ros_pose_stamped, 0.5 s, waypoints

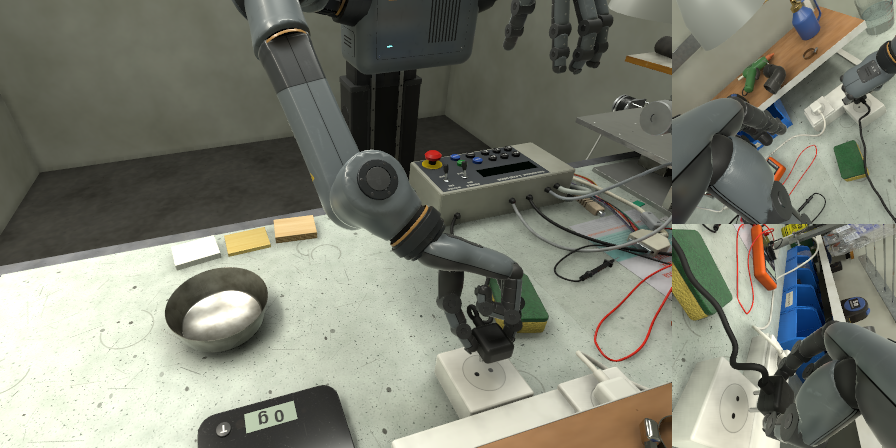R 761 -200 101, 54 3 -84, 21 96 17, 17, tips 17 24 123, 26 69 125, 6 45 63, -14 43 56. L 531 -33 348, 0 0 -100, -100 0 0, 96, tips 17 13 122, 29 -106 123, 6 -107 125, -18 -107 121. Camera 1016 -446 488, -79 21 -58, 28 96 -3
right_pose: {position: {x: 0.7615, y: -0.1996, z: 0.1008}, orientation: {x: 0.127, y: 0.951, z: 0.054, w: 0.278}}
right_gripper: {position: 0.0167}
right_thumb: {thumb_x: 0.0165, thumb_y: 0.0238, thumb_z: 0.1234}
right_index: {index_x: 0.0255, index_y: 0.0690, index_z: 0.1245}
right_middle: {middle_x: 0.0056, middle_y: 0.0450, middle_z: 0.0631}
right_ring: {ring_x: -0.0135, ring_y: 0.0425, ring_z: 0.0560}
left_pose: {position: {x: 0.5309, y: -0.0328, z: 0.3482}, orientation: {x: 0.707, y: -0.707, z: 0.000, w: 0.000}}
left_gripper: {position: 0.0960}
left_thumb: {thumb_x: 0.0168, thumb_y: 0.0126, thumb_z: 0.1220}
left_index: {index_x: 0.0291, index_y: -0.1060, index_z: 0.1235}
left_middle: {middle_x: 0.0056, middle_y: -0.1069, middle_z: 0.1246}
left_ring: {ring_x: -0.0180, ring_y: -0.1070, ring_z: 0.1210}

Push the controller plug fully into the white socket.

right_pose: {position: {x: 0.7650, y: -0.2010, z: 0.0838}, orientation: {x: 0.107, y: 0.955, z: 0.040, w: 0.274}}
right_gripper: {position: 0.0017}
right_thumb: {thumb_x: 0.0204, thumb_y: 0.0492, thumb_z: 0.1155}
right_index: {index_x: 0.0236, index_y: 0.0447, index_z: 0.1156}
right_middle: {middle_x: 0.0056, middle_y: 0.0445, middle_z: 0.0633}
right_ring: {ring_x: -0.0134, ring_y: 0.0421, ring_z: 0.0562}
left_pose: {position: {x: 0.5304, y: -0.0324, z: 0.3485}, orientation: {x: 0.707, y: -0.707, z: 0.000, w: 0.000}}
